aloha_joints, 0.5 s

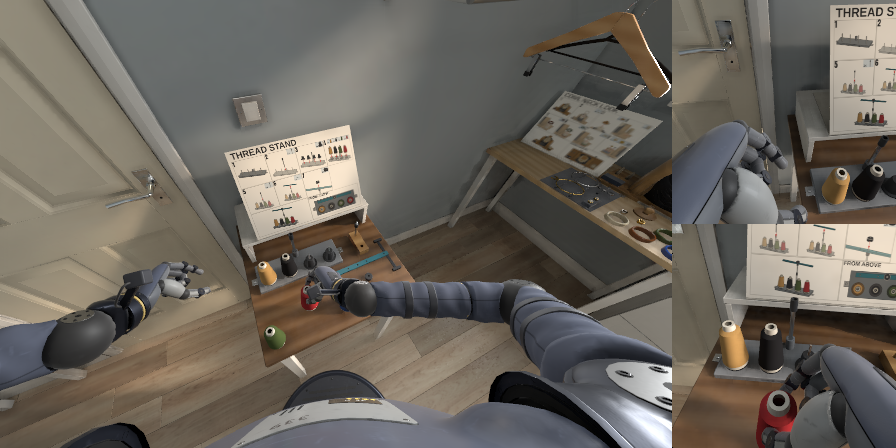R joints 37 32 -85 115 2 -54 102, 396 44 138, -4 54 -84, 100 7 0, 22, tips 15 20 124, 15 70 125, 6 44 65, -10 41 58, -21 41 52. L joints -14 100 -30 142 -5 -42 147, 391 286 271, 28 -50 -82, -87 -50 1, 27, tips 15 -18 124, 15 -76 125, 6 -43 74, -10 -40 66, -21 -40 59. Torso joints 799. Base. Camera 126 -8 766, 63 -7 -77, -10 -99 0
[-0.238, 1.750, -0.522, 2.479, -0.094, -0.729, 2.572, 0.28, 0.015, -0.018, 0.124, 0.015, -0.076, 0.125, 0.006, -0.043, 0.074, -0.010, -0.040, 0.066, -0.021, -0.040, 0.059, 0.638, 0.565, -1.483, 2.000, 0.029, -0.941, 1.788, 0.22, 0.015, 0.020, 0.124, 0.015, 0.070, 0.125, 0.006, 0.044, 0.065, -0.010, 0.041, 0.058, -0.021, 0.041, 0.052, 0.799, 0.000, 0.000, 0.000]

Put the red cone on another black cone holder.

[-0.238, 1.749, -0.523, 2.478, -0.095, -0.728, 2.573, 0.28, 0.015, -0.017, 0.124, 0.015, -0.075, 0.125, 0.006, -0.043, 0.074, -0.010, -0.040, 0.066, -0.022, -0.040, 0.059, 0.816, 0.613, -1.397, 1.887, 0.274, -0.895, 1.744, 0.07, 0.017, 0.039, 0.120, 0.017, 0.053, 0.121, 0.006, 0.045, 0.063, -0.011, 0.043, 0.056, -0.021, 0.041, 0.051, 0.800, 0.000, 0.000, 0.000]
